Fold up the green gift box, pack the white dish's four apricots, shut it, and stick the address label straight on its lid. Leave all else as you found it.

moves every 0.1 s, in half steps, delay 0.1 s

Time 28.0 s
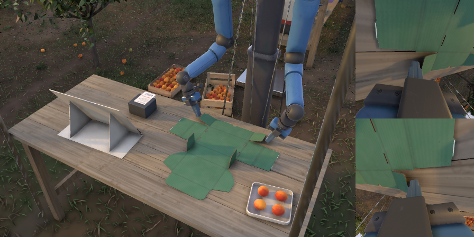C538 R517775613540588474426548548000e553691670 L598775560460588526426452547000e633692617

R540476475 L462474527503502506500
R546458472 L457458530
R555460469502500502500 L448460537498500498500
R560474464503500505500 L442474540497500495500
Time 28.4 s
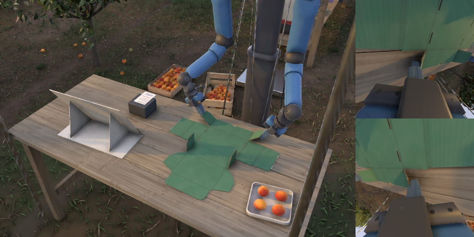C538 R526769607543585472428552546000e554690676 L589769566456585528429448547000e637691622

R560494460507500509500 L440494540495500491500
R558510460508500513500 L440512536492500487500
R549524466507500511500 L449526529491500489500
R538534475505500509500 L462532523493498491500
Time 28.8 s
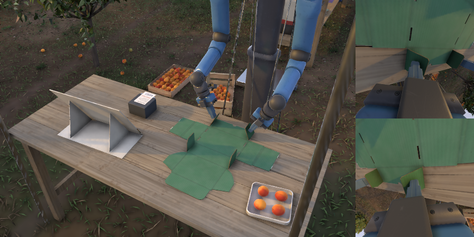C538 R538768600537590476425544549000e549689682 L578768574463590525425456549000e643690621

R527532482505500509500 L473532516495498493500
R518526488503500506500 L482526514497500495500
R509514493 L491514507
R502504498 L498504502
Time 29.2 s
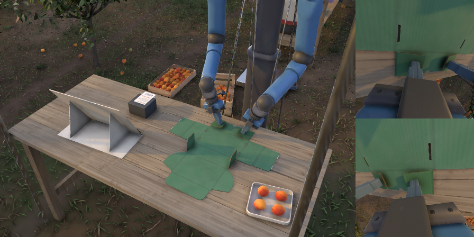C538 R544776595531593480422537550000e543690679 L571776578469593520422463550000e644691616

L500502500500500500500
hold
R500498500 L500498500
R500484500 L500486498
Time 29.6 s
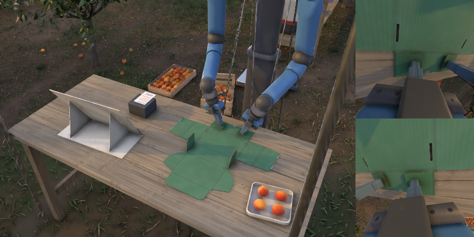C538 R545775595531593479422537550000e543690679 L571775578469593520422463550000e644691616

R498464502 L503468496500502500500
R489440509502502502500 L511442491
R482426514503500505500 L518426486498502498540
R481436520501490506500 L516434484494510497540
